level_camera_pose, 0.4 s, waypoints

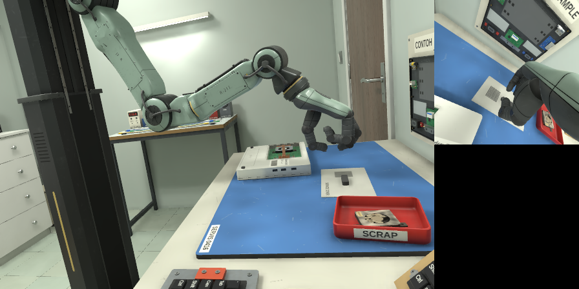R 251 200 730, -1 100 1, 95 1 -30, 10, tips 22 36 128, 23 77 131, 7 53 89, -13 48 80. Base. Camera 273, -3 19 98, 99 14 0
R563550432499600501595501470010t500500500i500500500m500500500r500500500 B500500500

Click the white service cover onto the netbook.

R567558424500600500596500471010
